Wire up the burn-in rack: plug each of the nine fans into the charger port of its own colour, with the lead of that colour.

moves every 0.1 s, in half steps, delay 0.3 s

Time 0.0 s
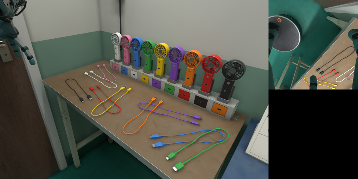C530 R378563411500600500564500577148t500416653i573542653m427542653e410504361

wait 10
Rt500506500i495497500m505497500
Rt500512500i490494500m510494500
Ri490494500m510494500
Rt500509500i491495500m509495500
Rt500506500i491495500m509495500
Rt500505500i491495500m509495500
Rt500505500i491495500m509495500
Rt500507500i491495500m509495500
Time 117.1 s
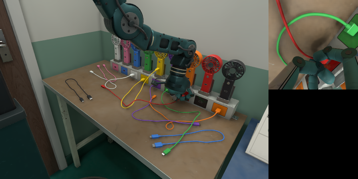C530 R553605402528592528563461567014t500529605i508505634m492505634e494518371

R512494510t500501502
R499498499
R497498497t500500502
hold
hold
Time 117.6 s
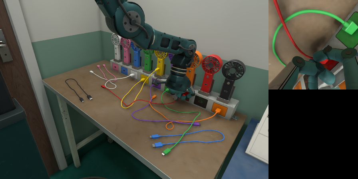C530 R554604402529591528562460567015t500530605i508505634m492505634e494518371

hold
hold
Rt500500498i512507504m488507504
Ri516509509m484509509
Rt500500499i516509509m484509509
Rt500500501i512507507m486508507
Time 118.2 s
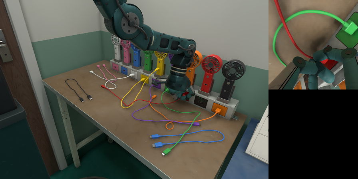C530 R554604402529591528562460567015t500529606i508505634m492505635e493518371

Ri499499504m501500504
Ri492495503m508495503
Rt500500501i492495503m508495503
Ri494496503m507496503
Ri498499503m503499503
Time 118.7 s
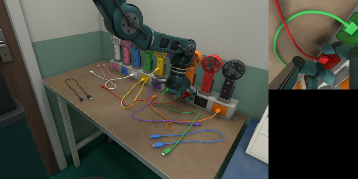C530 R553604402529591528562460567041t500529606i524514644m475515644e493518371

Ri500500504m500500504
Ri502501504m498501504
Ri502501503
R500498500t500489511i514508500m486508500
R497482497t500463527i513507489m487507489
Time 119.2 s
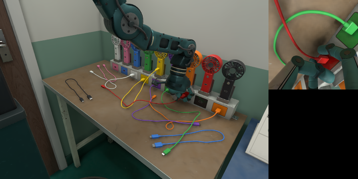C530 R553604402529591528562460567029t500530607i517510650m483510650e493518371

R494466494t500456528i508505484m492504484
R486462488i502501486m499501486
R474464481i495497493m505497493
R455464476501498501500i492495498m508495498
R438464476503496500500i489494500m511494500
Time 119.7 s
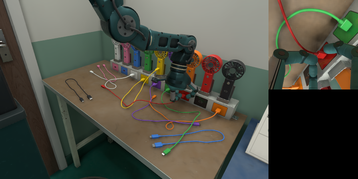C530 R553600401530591528562460567030t500493633i527516640m473516640e491520369

R424478489503494500500i493496500m507496500
R415494509501490499500t500505497i496498496m504498496
R415508523503490500500t500500499i498499500m502499500
R417512529503490500500i497498499m503498499
R434512527503490500500t500503497i490494495m510494495
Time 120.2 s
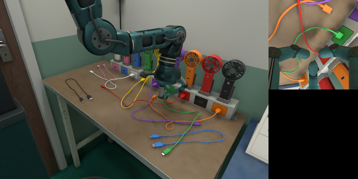C530 R538592397528591530560459568021t500484637i517510637m483510637e476526362

R453508520503492500500t500499501i500500501m501500501
R469506513t500501500i499499500m501499500
R479504509501498501500t500497503i503502504m497502504
hold
hold
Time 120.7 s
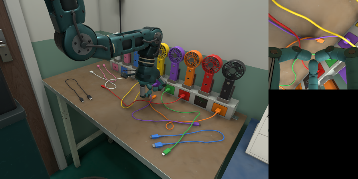C530 R521594403526590534554457572011t500486634i512507634m488507634e463529357

hold
Rt500502507
R500500500t500509508
Rt500516499
Rt500524484
Rt500523482
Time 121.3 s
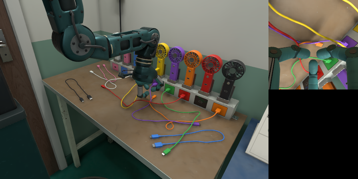C530 R519595404526590534554457572014t500486642i514508637m486508637e462529356

Rt500521481
Rt500518482
Rt500516481
hold
hold
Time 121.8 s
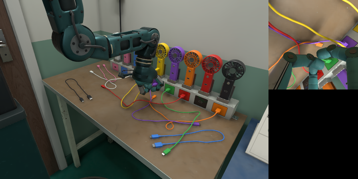C530 R519595404526590534554457572016t500517623i514508637m486508637e462529356

R504506507
R511512514
R516520523501500499500
R520528527
R523538530t500500499
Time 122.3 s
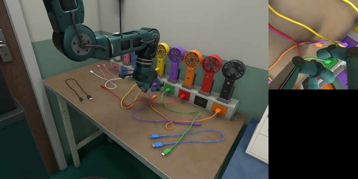C530 R519596405526590534554457572025t500530607i514508637m486508637e462529357

R522544529t500499498
R515540522
R510532513
R504524504
R500518500t500500501
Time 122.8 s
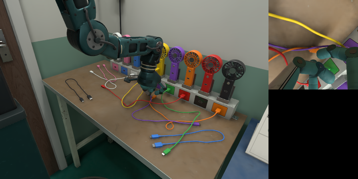C530 R525605412526590535554456572025t500529605i514508637m486508637e470527363

R496512496
R495506491t500501502
R493502490
R493502490
R493502490t500500499
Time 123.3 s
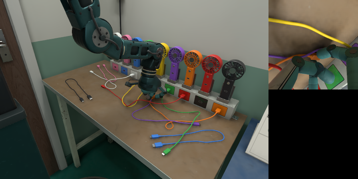C530 R525610413526590535554456572024t500529605i514508637m486508637e472526366

R495502491t500499498
R494500494
R496500496
hold
Rt500501501
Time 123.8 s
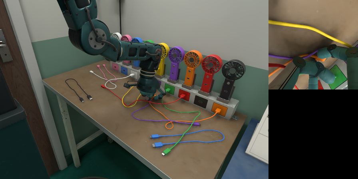C530 R524610411526590535554456572025t500529605i515509637m486508637e470527364

hold
Rt500501502
Rt500500501i492495502m508495502
Ri490494499m510494498
Rt500500498i488493494m514492488
Ri491495500m514492488
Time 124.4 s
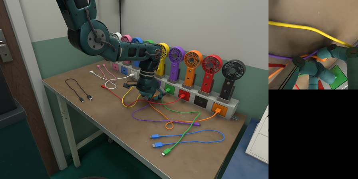C530 R523610410526590535554456572026t500530606i515509637m486508637e470527363

Ri485492489
Ri485491488
Rm511494492
Rt500500501
hold
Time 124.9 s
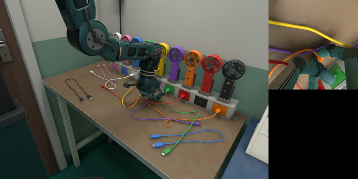C530 R523609410526590535554456572014t500530605i510506639m495503633e470527363

Rt500500502
hold
hold
R500494500t500476523i499500500m495503505
R497486497t500454530i505503500m490506505
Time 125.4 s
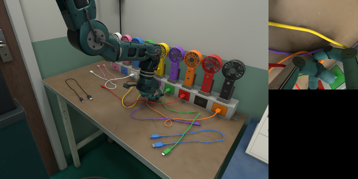C530 R523610410526590535554456572013t500530606i509505637m496502632e470527363

R493474493i506503500m490506503
R492464488t500472512
R486458483t500485505
R486454483t500494501
R486460483t500498500
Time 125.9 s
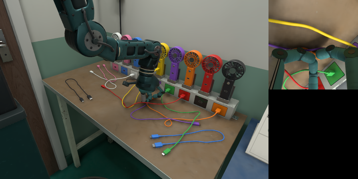C530 R522606409526590535554456572010t500490634i513508637m487508637e468528362

R488466484t500501500
R492478488
R496488493
hold
R500498500
